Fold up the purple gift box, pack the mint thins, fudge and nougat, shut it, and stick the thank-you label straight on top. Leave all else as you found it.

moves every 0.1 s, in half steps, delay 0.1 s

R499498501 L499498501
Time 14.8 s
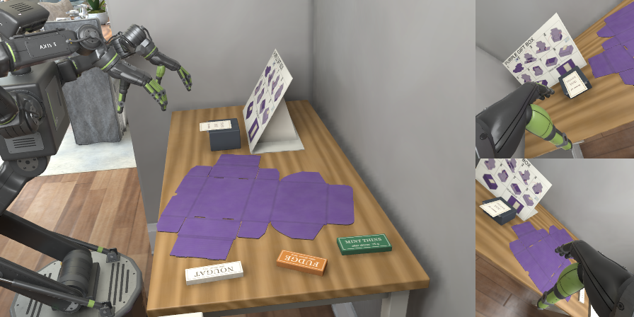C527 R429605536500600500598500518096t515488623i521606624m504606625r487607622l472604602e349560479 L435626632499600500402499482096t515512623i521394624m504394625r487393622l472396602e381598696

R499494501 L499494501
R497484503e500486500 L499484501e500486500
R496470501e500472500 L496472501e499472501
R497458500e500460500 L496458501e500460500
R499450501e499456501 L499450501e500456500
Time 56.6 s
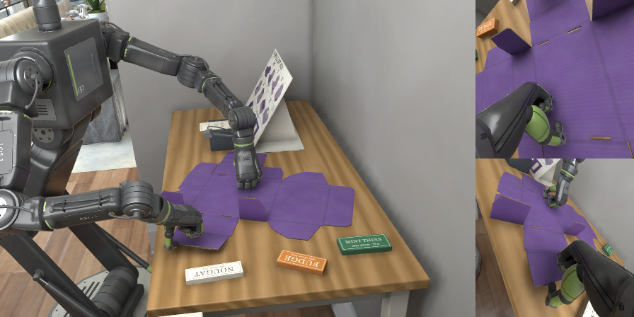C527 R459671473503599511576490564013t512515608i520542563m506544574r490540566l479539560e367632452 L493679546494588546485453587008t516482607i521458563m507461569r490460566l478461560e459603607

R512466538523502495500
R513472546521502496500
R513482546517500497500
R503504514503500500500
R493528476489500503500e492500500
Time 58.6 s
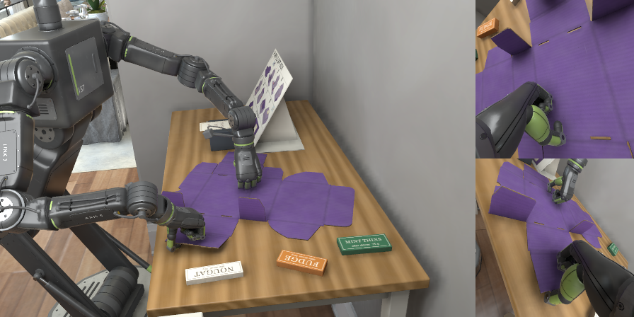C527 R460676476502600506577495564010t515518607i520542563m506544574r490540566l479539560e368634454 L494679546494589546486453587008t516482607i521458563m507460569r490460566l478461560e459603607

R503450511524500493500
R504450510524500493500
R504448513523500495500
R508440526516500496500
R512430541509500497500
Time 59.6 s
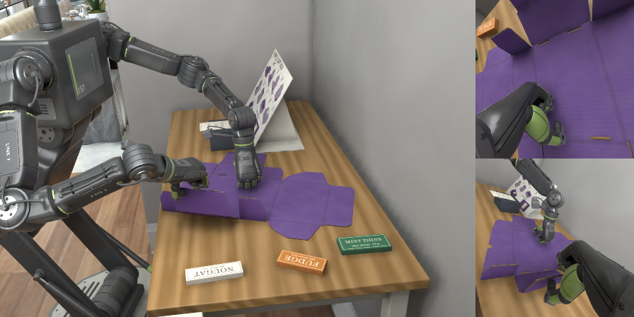C527 R465646494509594532576473559010t516518607i520542563m506544574r490540566l479539560e374633454 L494679546494588546486453587008t516482607i521458563m507461569r490460566l478461560e459603607

R524480585489500503500
R524492588483500505500
R523500584480500505500
R515502553486500503500
hold
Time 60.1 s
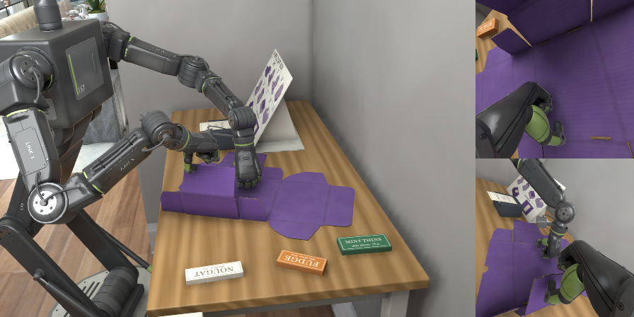C527 R471642516506598521576482562010t516518607i520542563m506544574r490540566l479539560e390634462 L494679546494589546486454587008t516482607i521458563m507461569r490460566l478461560e459603607

hold
hold
hold
R500462500499498501500 L490476507
R503434497496496504500 L493436510507500504500e515462513
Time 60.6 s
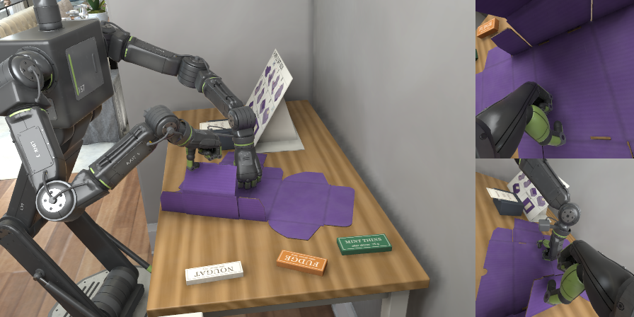C527 R472642518506598519576484562009t516518607i520542563m506544574r490540566l479539560e392634463 L494679546494589546486454587008t516482607i521458563m507461569r490460566l478461560e459603607

R502462490486492508500 L511418514499492499500e518454530
R496512484477490514500 L522434526490484496500e512468544
R495540480473488518500 L530464534485478493500
R498546480471488519500 L537490539482476490500
R499538484473486518500 L542504540480474491500
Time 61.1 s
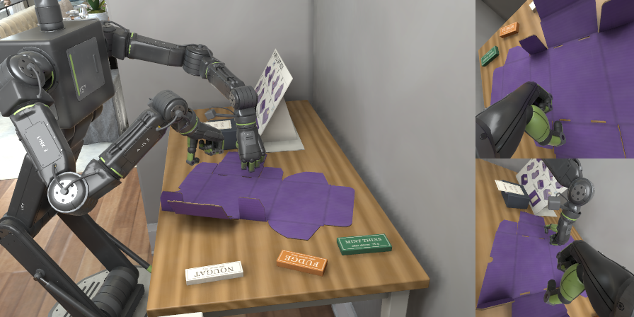C527 R472639514495600504572501569009t516518607i520542563m506544574r490540566l479539560e401628461 L497665550491591541476458588010t516482607i521458563m506457574r490460566l478461560e461596617

R500528492473486518500 L542506540480474491500
R501518499473486518500 L542504540479474490500
R500510503473488518500 L540504539479474490500
R500508506471488516500 L540506539479474490500
R500508506474488517500e542472521 L540506539480474488500
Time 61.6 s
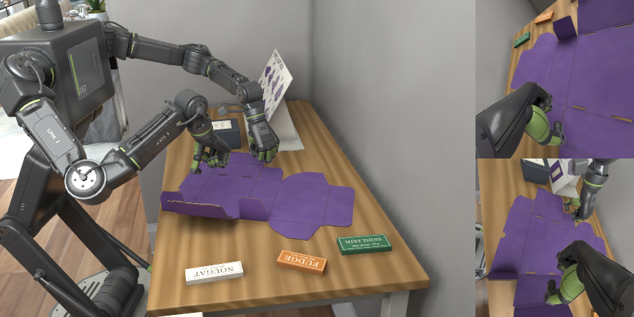C527 R471647510479595478561531573009t516518607i520542563m506544574r490540566l479539560e411622465 L509667560492597521452478585010t516482607i521458563m506457574r490460566l478461560e458599631

R499506504479488515500e538466511 L539506540480474488500
R499502501484492510500e530466502 L538506536480476488500
R499500501491496506500 L531504529483480491500
L521502522489484494500
L511500512493490496500
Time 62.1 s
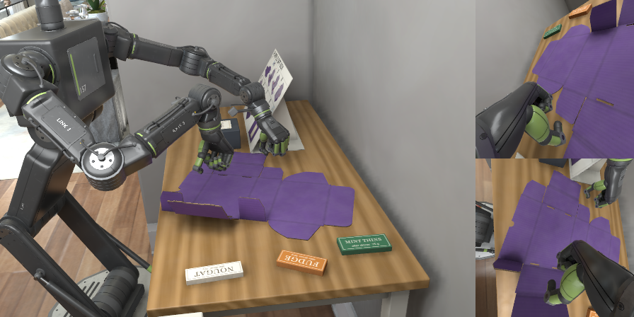C527 R472648511471587459550550571009t516518607i520542563m506544574r490540566l479539560e419615467 L520670569498600502433497574010t516482607i521458563m506457574r490460566l478461560e454603640

hold
hold
hold
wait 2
R496498499 L496498496
hold
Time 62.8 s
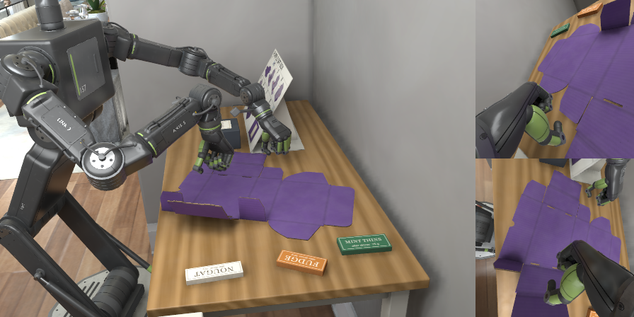C527 R472648511471587459550550571009t516518607i520542563m506544574r490540566l479539560e419615467 L522670570500600499429501571010t516482607i521458563m506457574r490460566l478461560e453604642

hold
hold
L499520501
L500542503
L499546504
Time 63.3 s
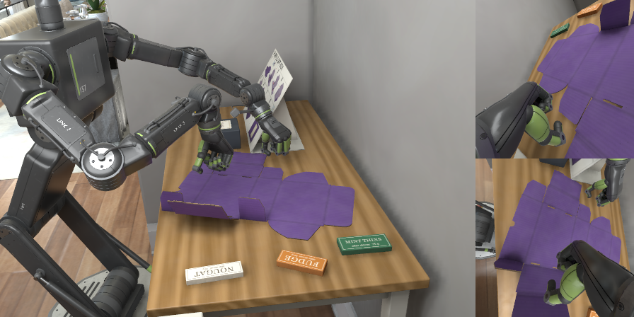C527 R471648511471587459550550571009t516518607i520542563m506544574r490540566l479539560e419615467 L522672570500600499430501571010t516482607i521458563m506457574r490460566l478461560e453604641

L499534499
L493516479e506504477
L485502459
L484496449
L484498449
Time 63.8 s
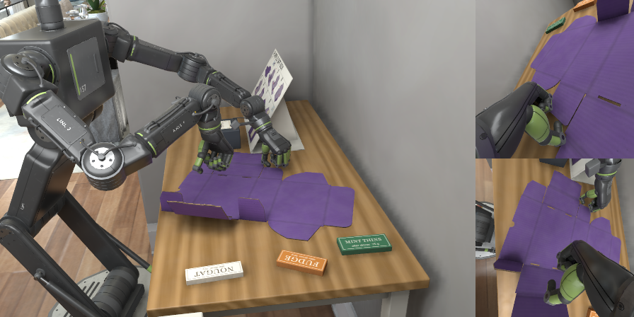C527 R471648511471587459550550571009t516518607i520542563m506544574r490540566l479539560e419615467 L521680566500600499430501571010t516482607i521458563m506457574r490460566l478461560e453607636

L485498459
L488496470
L492496483
R499504501 L497492494500502500500
R496532501 L500468503500508500500
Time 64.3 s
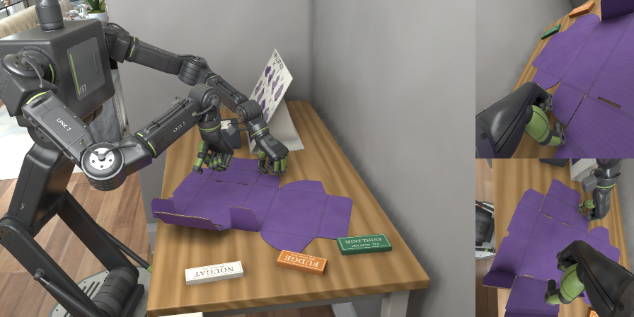C527 R471648511471587459550550571009t516518607i520542563m506544574r490540566l479539560e419615467 L518680557500600499430501571010t516482607i521458563m506457574r490460566l478461560e454609631

R494562503 L501444507500516500500
R494576503 L503454506500524500500
R494572503 L501478501500530500500
R496558501500502497500 L503492500500532500500
R497544500 L504494499500534500500
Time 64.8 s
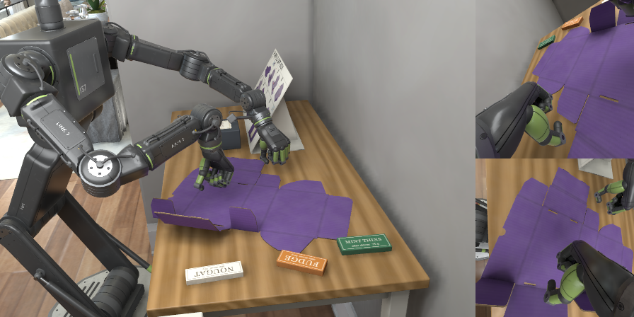C527 R471663511471586459550550571009t516518607i520542563m506544574r490540566l479539560e415621468 L519672557500600499443500582010t516482607i521458563m506457574r490460566l478461560e456605632

R497522500 L503494497501534499500
R497506500500500500500 L501494499501532499500
L500494500500520500500
L499496501500508500500
hold
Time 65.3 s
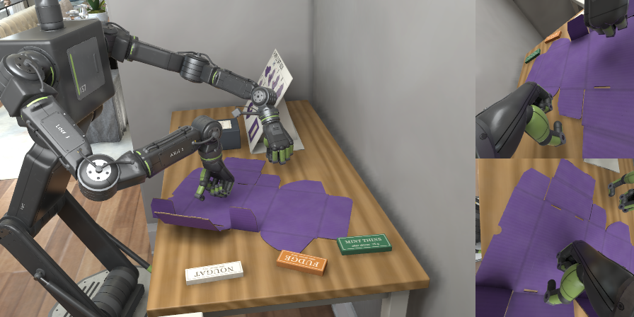C527 R471669511471587460551550570009t516518607i520542563m506544574r490540566l479539560e414623469 L520671557500600500467500594010t516482607i521458563m506457574r490460566l478461560e457605627

hold
hold
R497498500
hold
L499498501
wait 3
R496524504500502500500 L499520496500502500500
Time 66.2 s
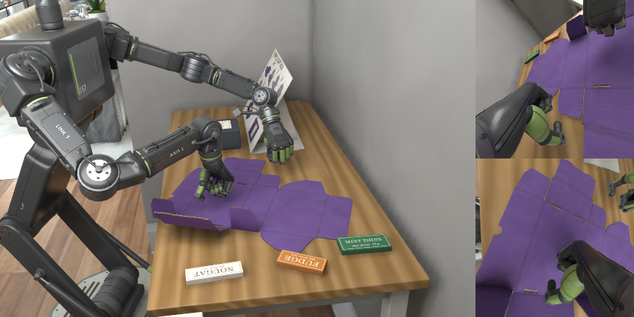C527 R470669511471587460551550570009t516518607i520542563m506544574r490540566l479539560e414623469 L520671557500600500468500595010t516482607i521458563m506457574r490460566l478461560e457605626

R494548508500504500500 L499544493500504500500
R494550508500504500500 L497548491
R496536507 L499534493500502497500
R494524503500502500500 L497518497
hold
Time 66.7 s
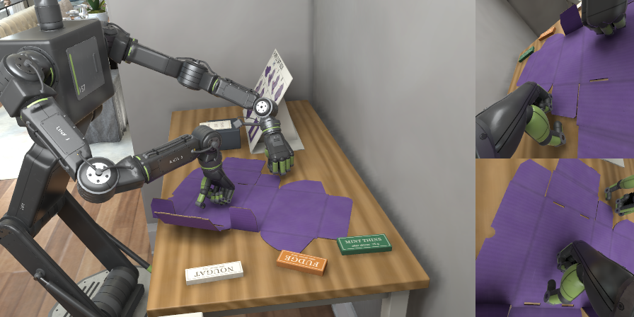C527 R471677513471588461554548569008t516518607i520542563m506541571r490540566l479539560e412626471 L520680556500600500470500595010t516482607i521458563m506457574r490460566l478461560e456609620

hold
hold
R492522497 L496502484
R492524497 L492502472499500501500
L492494477496500501500e504494493
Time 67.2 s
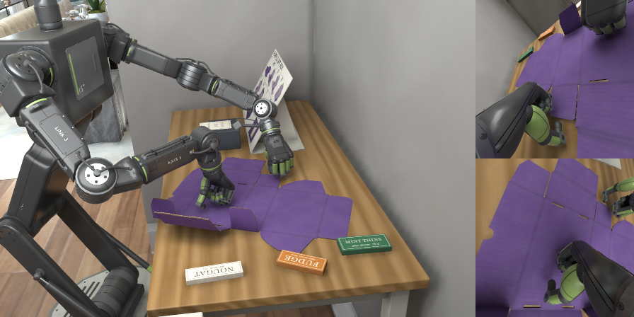C527 R471677514473589462555547570008t516518607i520542563m506540569r490540566l479539560e412626471 L520680554500600500470500595010t516482607i521458563m506457574r490460566l478461560e456610618

L496482490493500501500e504492510
L497472491489500503500e501496516
L497468491486500505500
L495464489483502505500
L493460484480502505500
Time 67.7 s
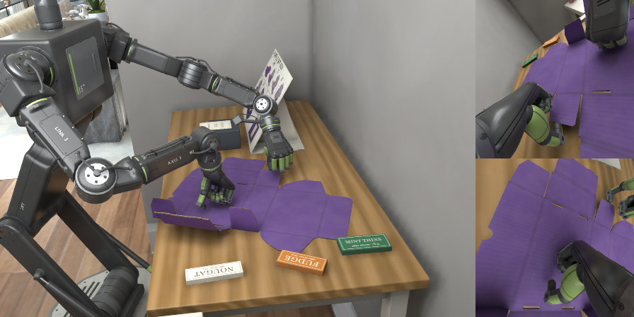C527 R471678514473589463555546570007t516518607i520542563m506540569r490540566l479539560e412626471 L519675552498600491470508595011t515483607i521458563m506457574r490460566l478461560e456609620

L492460477477500508500
L491460470477500508500
L487466463479500507500
L484472454483500505500
L481482449
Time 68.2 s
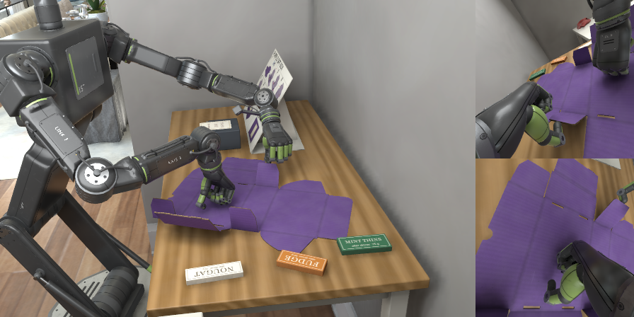C527 R471678514473589463555546570007t516518607i520542563m506540569r490540566l479539560e412626471 L517665545492596473469524592010t515482607i521458563m506457574r490460566l478461560e455610622

L483490445
L483508447506500497500
L483526450513500496500
L484538454520500495500
R489522494 L488542462526498492500
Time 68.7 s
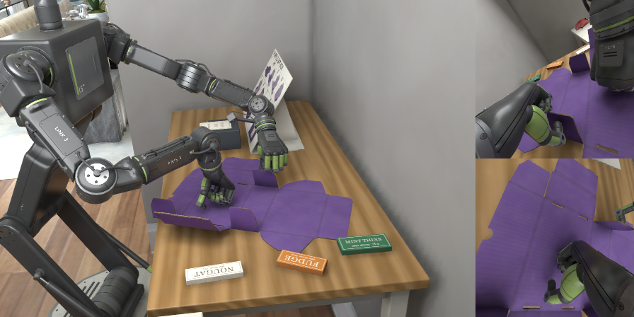C527 R471678514473589463555546570007t516518607i520542563m506540569r490540566l479539560e412626471 L512667531493597477470520593010t516482607i521458563m506457574r490460566l478461560e456610615

L491544470527498491500e508484453
L493540476526500492500e502486451
L496524487517500495500e499494467
L497508494e499498487
hold
